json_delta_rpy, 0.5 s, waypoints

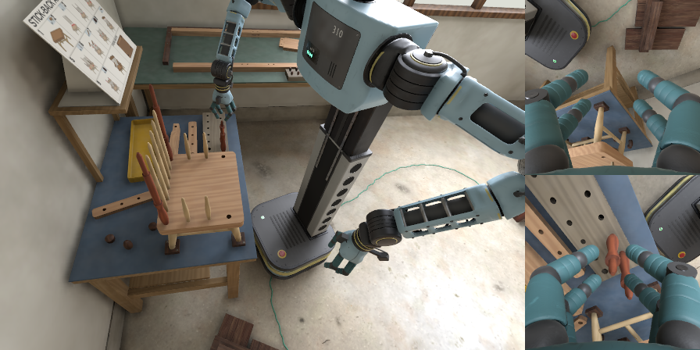R 263 -397 825, 0 0 -100, -70 71 0, 26, tips 19 -21 131, 19 21 131, -19 21 131, -19 -21 131. L 197 380 864, 15 -15 -98, 71 71 0, 50, tips 19 33 131, 19 -33 131, -19 -33 131, -19 33 131. Base. Camera 580 531 1595, -33 -54 -77, -90 43 9

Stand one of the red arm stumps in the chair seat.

{"right": {"position": {"x": -0.1, "y": 0.1, "z": -31.0}, "thumb": {"thumb_x": 0.0, "thumb_y": -0.5, "thumb_z": 0.0}, "index": {"index_x": 0.0, "index_y": 0.5, "index_z": 0.0}, "middle": {"middle_x": 0.0, "middle_y": 0.3, "middle_z": -0.1}, "ring": {"ring_x": 0.0, "ring_y": -0.4, "ring_z": -0.1}}, "left": {"position": {"x": 0.4, "y": -0.1, "z": -0.1}, "rotation": {"roll": 0.0, "pitch": 0.1, "yaw": 0.0}, "thumb": {"thumb_x": 0.0, "thumb_y": 0.1, "thumb_z": 0.0}, "index": {"index_x": 0.0, "index_y": -0.2, "index_z": 0.0}, "middle": {"middle_x": 0.0, "middle_y": -0.1, "middle_z": 0.0}, "ring": {"ring_x": 0.0, "ring_y": 0.2, "ring_z": 0.0}}, "base": {"forward": -0.1, "left": -0.1, "turn_left": 0.0}}
